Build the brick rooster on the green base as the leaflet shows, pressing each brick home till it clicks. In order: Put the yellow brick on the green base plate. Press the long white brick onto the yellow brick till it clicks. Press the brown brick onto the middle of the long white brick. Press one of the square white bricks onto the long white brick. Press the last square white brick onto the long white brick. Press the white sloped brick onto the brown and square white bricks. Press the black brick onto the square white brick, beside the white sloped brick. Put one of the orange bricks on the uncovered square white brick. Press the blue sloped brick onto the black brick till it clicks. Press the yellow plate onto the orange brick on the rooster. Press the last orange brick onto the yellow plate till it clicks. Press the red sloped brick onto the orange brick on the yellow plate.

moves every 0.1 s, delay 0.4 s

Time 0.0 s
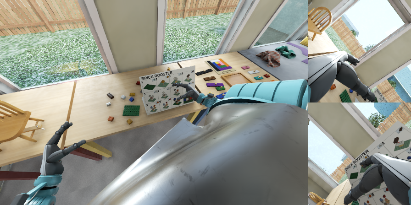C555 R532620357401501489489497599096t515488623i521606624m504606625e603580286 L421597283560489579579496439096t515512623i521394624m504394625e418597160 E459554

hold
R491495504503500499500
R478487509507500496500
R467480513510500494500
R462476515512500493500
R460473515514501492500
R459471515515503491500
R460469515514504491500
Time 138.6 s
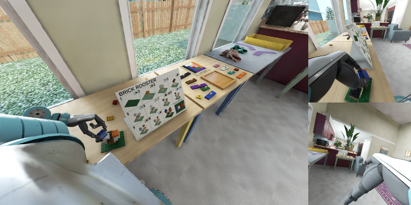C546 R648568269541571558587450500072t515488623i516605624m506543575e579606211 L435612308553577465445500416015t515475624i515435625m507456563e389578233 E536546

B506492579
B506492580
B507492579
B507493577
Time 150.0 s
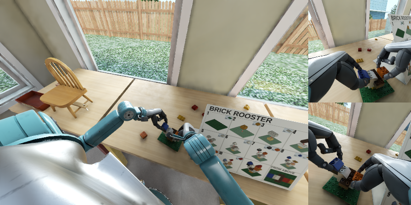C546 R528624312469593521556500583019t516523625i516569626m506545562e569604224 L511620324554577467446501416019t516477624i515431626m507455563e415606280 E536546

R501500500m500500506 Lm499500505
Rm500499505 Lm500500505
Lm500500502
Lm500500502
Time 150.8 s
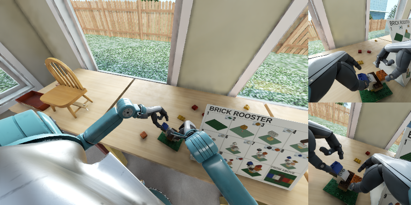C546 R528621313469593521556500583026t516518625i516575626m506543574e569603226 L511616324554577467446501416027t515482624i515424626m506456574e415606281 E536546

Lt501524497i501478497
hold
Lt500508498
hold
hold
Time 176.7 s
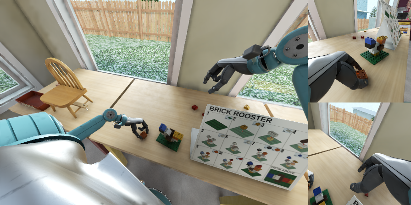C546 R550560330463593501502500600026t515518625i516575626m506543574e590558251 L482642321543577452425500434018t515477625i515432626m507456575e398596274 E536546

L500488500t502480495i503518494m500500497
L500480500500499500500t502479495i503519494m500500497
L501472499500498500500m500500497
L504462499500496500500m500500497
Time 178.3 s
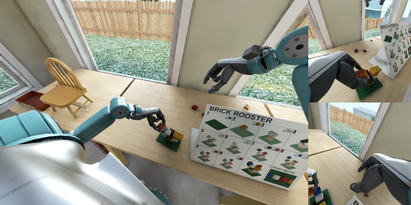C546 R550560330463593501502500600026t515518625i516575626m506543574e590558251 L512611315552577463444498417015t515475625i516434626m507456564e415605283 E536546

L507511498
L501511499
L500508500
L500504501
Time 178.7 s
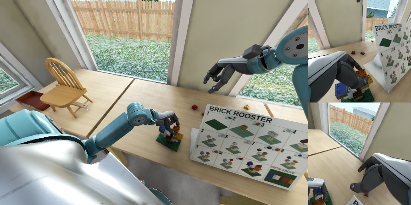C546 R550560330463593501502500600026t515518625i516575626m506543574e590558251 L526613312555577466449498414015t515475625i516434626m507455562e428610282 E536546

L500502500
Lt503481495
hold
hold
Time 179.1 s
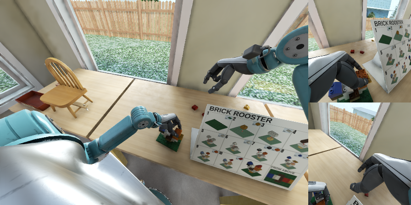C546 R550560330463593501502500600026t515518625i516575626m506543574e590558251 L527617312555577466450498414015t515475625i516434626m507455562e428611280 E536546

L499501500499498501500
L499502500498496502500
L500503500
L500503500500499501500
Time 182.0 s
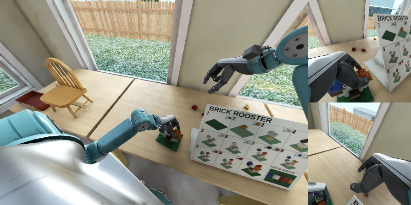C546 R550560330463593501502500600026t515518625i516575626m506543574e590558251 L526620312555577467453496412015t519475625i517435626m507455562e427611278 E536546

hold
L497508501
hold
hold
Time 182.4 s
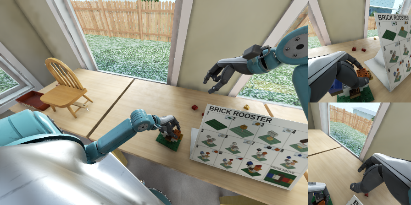C546 R550560330463593501502500600026t515518625i516575626m506543574e590558251 L526620313556576467453497412015t518475625i517435626m507455563e426611278 E536546

hold
L498504500t500485496i502515495
L500500500t499500500i500501500
L500499500t500501500i500499500
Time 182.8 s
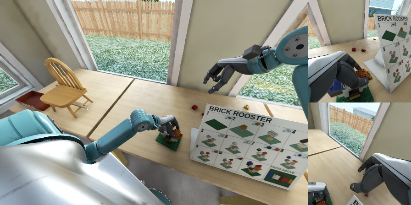C546 R550560330463593501502500600026t515518625i516575626m506543574e590558251 L526620313556576467453497412015t517475625i515435625m507455563e426611278 E536546

L500498500t501501500i500498500
L500495500t501501500i500498500
L500491500t501502500i500498500
L500489500t500507500i500491500m500501504
L500489500t499505500i500493500m500500506
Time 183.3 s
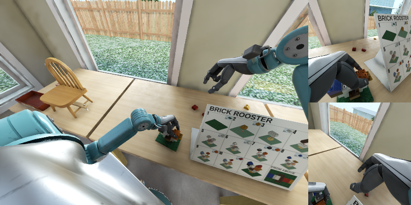C546 R550560330463593501502500600026t515518625i516575626m506543574e590558251 L526620312554577467453496412018t516478625i515433626m507455563e427611278 E536546

L500493500t499502500m500500506
Lm499500506
Lm499501505
Lm500501504
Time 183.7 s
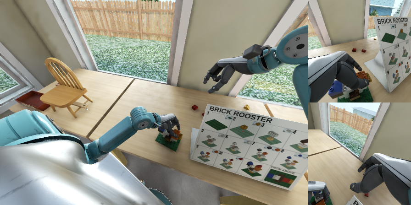C546 R550560330463593501502500600026t515518625i516575626m506543574e590558251 L526616312554577467453495412025t517481625i515428626m507455565e428611280 E536546

L500500501500501500500t499501500i500499500m500500502
L498496506501504502500i500498500m500500501
L496492513503509504500m500500501
L495494518504513506500
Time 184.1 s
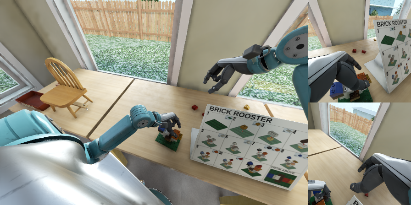C546 R550560330463593501502500600026t515518625i516575626m506543574e590558251 L526615312554577467453495412026t516482625i515425626m506456572e429611280 E536546

L494499520505515507500
L494502520506516507500
L494502519507516507500
L495502517507516507500
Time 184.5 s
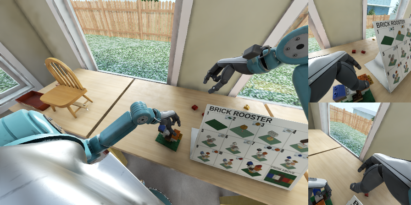C546 R550560330463593501502500600026t515518625i516575626m506543574e590558251 L525613316548580465446496416028t515483625i515423626m506456574e428608290 E536546

L495502516507516506500
L495502516508516506500
L495503515508516505500
L496503514508516504500
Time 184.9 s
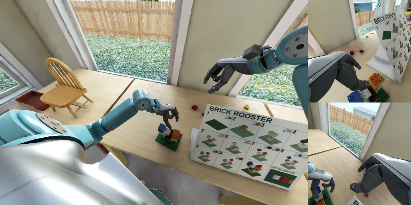C546 R550560330463593501502500600026t515518625i516575626m506543574e590558251 L522614324531588463428496431028t515483625i515423626m506456574e428601303 E536546

L496503514508516504500
L495502514509516504500
L495503513509516503500
L495503513509516502500
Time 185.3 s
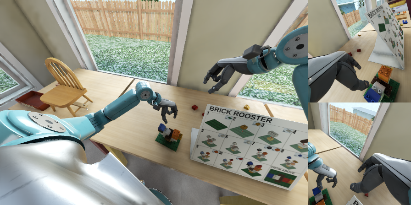C546 R550560330463593501502500600026t515518625i516575626m506543574e590558251 L519615331515594468414496450028t515483625i515423626m506456574e428596310 E536546

L495503513510516502500
L495502512510516502500
L495503512510516501500
L495503512509516500500
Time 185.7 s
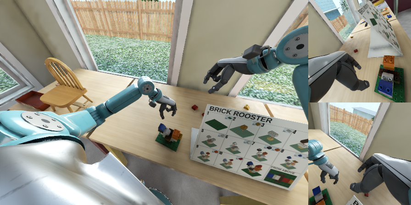C546 R550560330463593501502500600026t515518625i516575626m506543574e590558251 L516617338503598480403497474028t515483625i515423626m506456574e429592315 E536546

L495502512509516500500
L494503512510516499500
L494503512510517499500
L494503513509517498500
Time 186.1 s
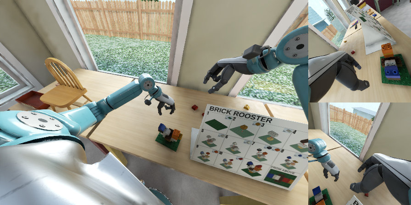C546 R550560330463593501502500600026t515518625i516575626m506543574e590558251 L514618344498600495400498497028t515483625i515423626m506456574e429589318 E536546

L494503513509516497500
L493504513509516497500
L493504513509516497500
L493503514509516496500
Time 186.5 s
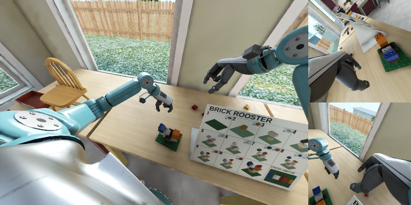C546 R550560330463593501502500600026t515518625i516575626m506543574e590558251 L512619349500600507402498519028t515483625i515423626m506456574e428586320 E536546

L492503514509516495500
L492504515508516495500
L492505515508516495500
L492504516508516494500
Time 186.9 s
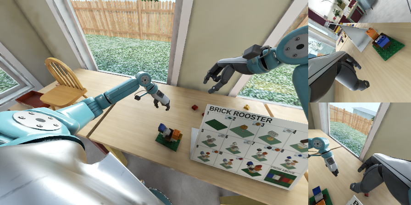C546 R550560330463593501502500600026t515518625i516575626m506543574e590558251 L509620355508598520409499541028t515483625i515423626m506456574e427585320 E536546

L491504517507517494500
L491504518507517493500
L491505519507516493500
L490506521506516493500
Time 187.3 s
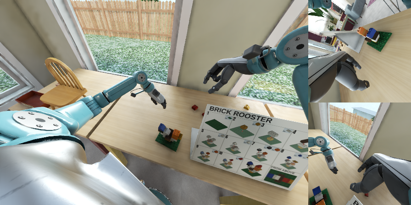C546 R550560330463593501502500600026t515518625i516575626m506543574e590558251 L506622362523593528423500564028t515483625i515423626m506456574e426584321 E536546

L490505521505514493500
L494503513503509496500
hold
hold
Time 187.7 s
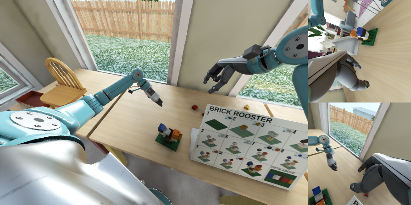C546 R550560330463593501502500600026t515518625i516575626m506543574e590558251 L503623369537588529438500579028t515483625i515423626m506456574e429583323 E536546

hold
B500500499
B504496491
B510489475
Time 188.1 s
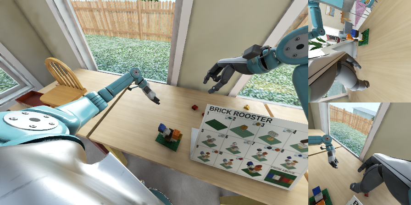C546 R550560330463593501502500600026t515518625i516575626m506543574e590558251 L501624374545585528448500585028t515483625i515423626m506456574e432581325 E536546

B516482459
B521476446
B523472438
B524471436
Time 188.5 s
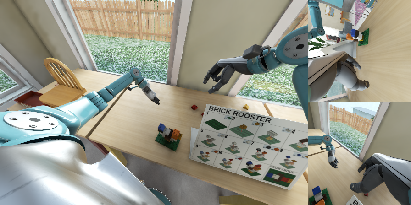C546 R550560330463593501502500600026t515518625i516575626m506543574e593558249 L502624374545585528447500585028t515483625i515423626m506456574e436581325 E536546

B523472439
B521476446
B516482458
B510489474
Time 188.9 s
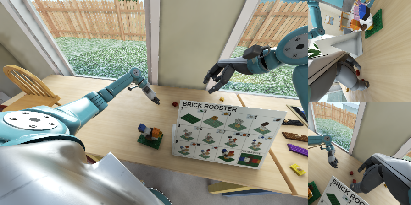C546 R550560330463593501502500600026t515518625i516575626m506543574e593558248 L501624374545585528447500585028t515483625i515423626m506456574e437581326 E536546

B503496490
hold
hold
hold
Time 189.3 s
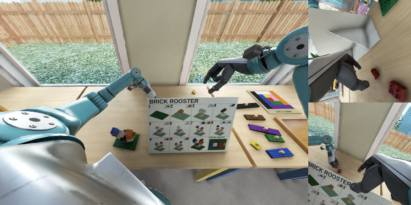C546 R550560330462593501502500600026t515518625i516575626m506543574e590558250 L501624374544585528447500585028t515483625i515423626m506456574e432581325 E536546

hold
hold
hold
L501510500
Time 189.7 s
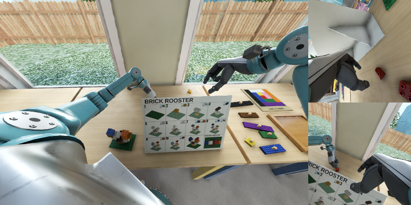C546 R550560330463593501502500600026t515518625i516575626m506543574e590558251 L501624374545585528447500585028t515483625i515423626m506456574e432581325 E536546

L501520500
L501522500
L501519500
L501515500
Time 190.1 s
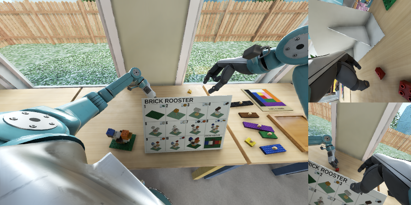C546 R550560330463593501502500600026t515518625i516575626m506543574e590558251 L501625374545585528447500585028t515483625i515423626m506456574e432582324 E536546

L501511500
L500508500
L500506500
L500503500
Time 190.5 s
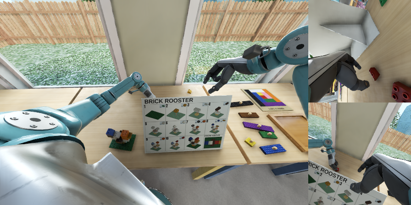C546 R550560330463593501502500600026t515518625i516575626m506543574e590558251 L502633374545585528447500585028t515483625i515423626m506456574e435584323 E536546

L500501500
hold
hold
hold
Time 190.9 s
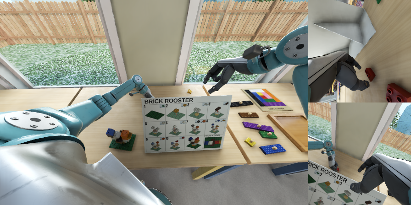C546 R550560330463593501502500600026t515518625i516575626m506543574e590558251 L502637374545585528447500585028t515483625i515423626m506456574e436585323 E536546

L500504500
L500508500t500496500i500504500
L501510500t500494500i500506500
L501510500i500506500
L500507500t500494500i500506500
L500504500t500495500i500506500
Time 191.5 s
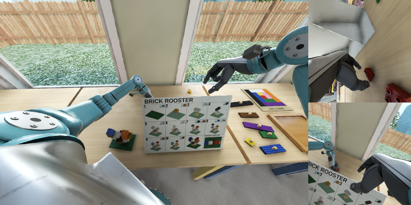C546 R550560330463593501502500600026t515518625i516575626m506543574e590558251 L502638374545585528447500585028t515483625i515423626m506456574e437585323 E536546

L500502500t500495500i500506500
Lt500499499i500502499
Lt501492498i501508498m500500499
L500500500t501485496i502514496m500500497
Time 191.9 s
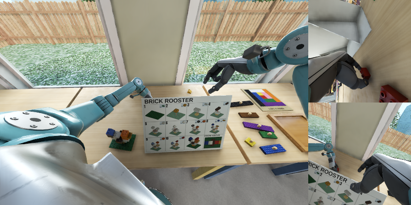C546 R550560330463593501502500600026t515518625i516575626m506543574e590558251 L502641374545585528447500585018t515476625i515430626m506456574e438586323 E536546

L500495500t502480495i503519495
L500489500m500500497
L503483499m500500497
L510478498500498500500m500500497
L521473497500496500500m500500497
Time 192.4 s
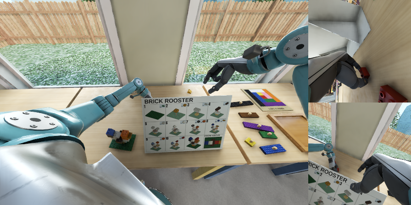C546 R550560330463593501502500600026t515518625i516575626m506543574e590558251 L502641374545585528447500585014t515474624i515433625m506456572e438586323 E536546

L531471495500494500500
L538472493500493499500i502518494m500500497
L540474493500493499500
L539476493500493500500
